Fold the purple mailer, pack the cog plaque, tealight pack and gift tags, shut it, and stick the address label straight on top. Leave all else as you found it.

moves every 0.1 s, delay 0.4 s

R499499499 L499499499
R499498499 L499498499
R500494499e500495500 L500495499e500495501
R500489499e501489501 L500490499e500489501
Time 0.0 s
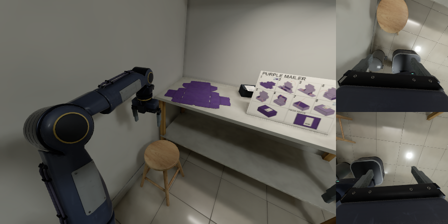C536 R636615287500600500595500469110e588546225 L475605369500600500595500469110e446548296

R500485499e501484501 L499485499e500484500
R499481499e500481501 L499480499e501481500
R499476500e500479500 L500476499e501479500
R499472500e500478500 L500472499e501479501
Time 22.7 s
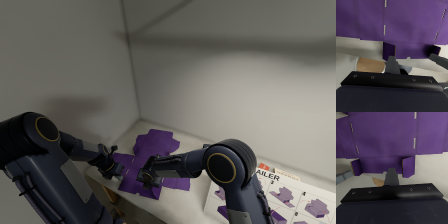C536 R474676331482596520596522481000e536568291 L437674336520598507596481480000e429551290

R512497503503501495500
hold
hold
hold
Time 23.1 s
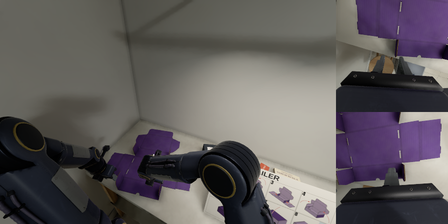C536 R484671334502595531597505478000e531563283 L426670334508598518598496480040e431548281

hold
hold
hold
R511500499 L511502500
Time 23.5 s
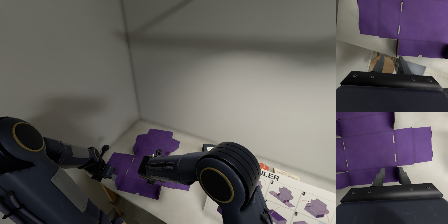C536 R487670335506594534597502477040e530562281 L426670334507598518598496480040e431548280

R519500500500501500500 L520507502
R516499500 L517519504
L508532506500500500484
L503539506
L503537506
L503522503
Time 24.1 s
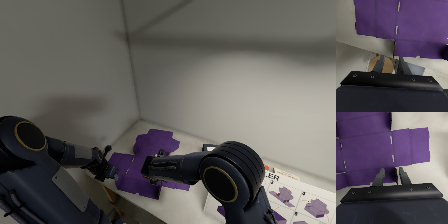C536 R491670336506594533597502477040e532561281 L430672334507598517598496480040e431548282

L502507500
hold
L500499499501500500476
L500499499
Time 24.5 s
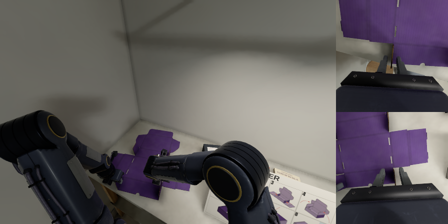C536 R492670336506594533597502477040e533561281 L432687337507598517598496480024e427556298

L501499499500500500500
hold
hold
hold
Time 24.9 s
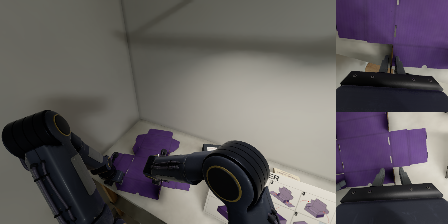C536 R492670336506594533597502477040e533561281 L432689338507598518598496480010e427558300

L501499499499500500500
L501497500493500502500
L501494502486500503500
L501493503482500504500
L501493503481500504500
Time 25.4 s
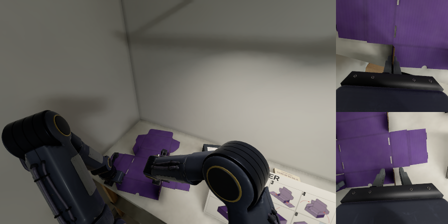C536 R492670336507594533597502476040e533561281 L432689338507598518598496480002e427557300

L501494503481500505500
L501495503480500505500
L501496504480500504500
L501496504481500504500
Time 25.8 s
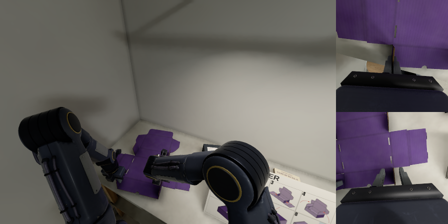C536 R492670336507594533597502476040e533561281 L432687339504600501598496480002e433557305

L502496504481500504500
L502496504480500505500
L503497504481500505500
R501502500500500500486 L502498505481500504500
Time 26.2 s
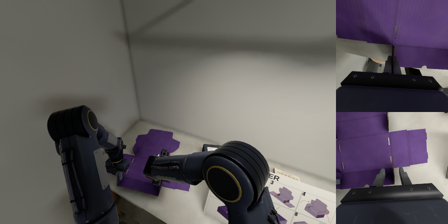C536 R492670336506594533597502476040e533561281 L432685341498596474598496481002e438562314

R501514504 L502498505481500504500
R502527509 L502499505481500504500
R504535512 L502499505481500504500
R503533511 L502500505482500504500
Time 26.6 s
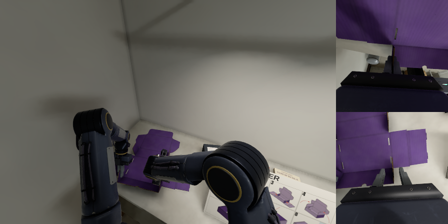C536 R492670336506594533597502476040e533561281 L433683343493586449598498482002e443571325

R502520506 L501500502488500502500
R501506501 L501500499495500501500
L500500497
R501499499500500500474
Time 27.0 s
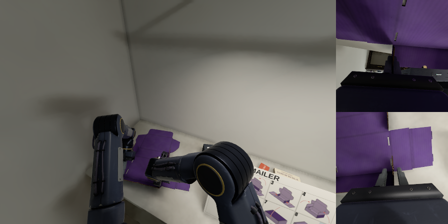C536 R492680339507594533597501477026e529567286 L434682346489568428598498483002e448584335

hold
hold
hold
hold
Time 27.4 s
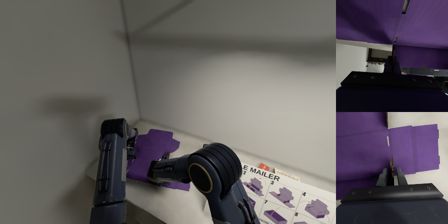C536 R493685341507594533597502476026e527570288 L434682347487561421599499483002e449591338

hold
hold
hold
R500499498 L500499497
